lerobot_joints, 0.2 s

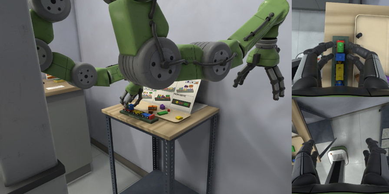R joints 13 12 63 46 126 149 -150, 591 -289 205, 14 9 -99, -19 -97 -12, 126, tips 18 -74 147, 18 74 147, -18 74 147, -18 -74 147. L joints -4 -26 74 49 109 122 -41, 466 293 57, 0 49 -87, 100 1 1, 34, tips 18 25 147, 18 -25 147, -18 -26 146, -18 26 146. Torso joints 773. Base. Camera -179 -492 389, 67 68 -28, 70 -71 -4
{"right_j1.pos": 13.4, "right_j2.pos": 11.6, "right_j3.pos": 62.6, "right_j4.pos": 45.7, "right_j5.pos": 126.4, "right_j6.pos": 149.1, "right_j7.pos": -149.6, "right_grip.pos": 100, "right_thumb_x.pos": 18.4, "right_thumb_y.pos": -73.8, "right_thumb_z.pos": 146.7, "right_index_x.pos": 18.4, "right_index_y.pos": 73.6, "right_index_z.pos": 146.7, "right_middle_x.pos": -18.4, "right_middle_y.pos": 73.6, "right_middle_z.pos": 146.7, "right_ring_x.pos": -18.4, "right_ring_y.pos": -73.6, "right_ring_z.pos": 146.7, "left_j1.pos": -4.0, "left_j2.pos": -25.5, "left_j3.pos": 73.9, "left_j4.pos": 49.4, "left_j5.pos": 108.6, "left_j6.pos": 122.1, "left_j7.pos": -41.5, "left_grip.pos": 27, "left_thumb_x.pos": 18.4, "left_thumb_y.pos": 24.9, "left_thumb_z.pos": 146.6, "left_index_x.pos": 18.4, "left_index_y.pos": -24.8, "left_index_z.pos": 146.6, "left_middle_x.pos": -18.4, "left_middle_y.pos": -26.0, "left_middle_z.pos": 146.2, "left_ring_x.pos": -18.4, "left_ring_y.pos": 26.3, "left_ring_z.pos": 145.9, "t1.pos": 773.0, "forward.pos": 0.0, "left.pos": 0.0, "turn_left.pos": 0.0}

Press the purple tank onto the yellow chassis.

{"right_j1.pos": 13.4, "right_j2.pos": 11.7, "right_j3.pos": 62.4, "right_j4.pos": 45.7, "right_j5.pos": 126.5, "right_j6.pos": 149.0, "right_j7.pos": -149.6, "right_grip.pos": 100, "right_thumb_x.pos": 18.4, "right_thumb_y.pos": -73.8, "right_thumb_z.pos": 146.7, "right_index_x.pos": 18.4, "right_index_y.pos": 73.6, "right_index_z.pos": 146.7, "right_middle_x.pos": -18.4, "right_middle_y.pos": 73.6, "right_middle_z.pos": 146.7, "right_ring_x.pos": -18.4, "right_ring_y.pos": -73.6, "right_ring_z.pos": 146.7, "left_j1.pos": -4.0, "left_j2.pos": -25.4, "left_j3.pos": 73.8, "left_j4.pos": 49.3, "left_j5.pos": 108.6, "left_j6.pos": 122.1, "left_j7.pos": -41.5, "left_grip.pos": 27, "left_thumb_x.pos": 18.4, "left_thumb_y.pos": 24.9, "left_thumb_z.pos": 146.6, "left_index_x.pos": 18.4, "left_index_y.pos": -24.8, "left_index_z.pos": 146.6, "left_middle_x.pos": -18.4, "left_middle_y.pos": -25.1, "left_middle_z.pos": 146.4, "left_ring_x.pos": -18.4, "left_ring_y.pos": 24.6, "left_ring_z.pos": 146.4, "t1.pos": 773.0, "forward.pos": -0.1, "left.pos": 0.1, "turn_left.pos": 0.0}
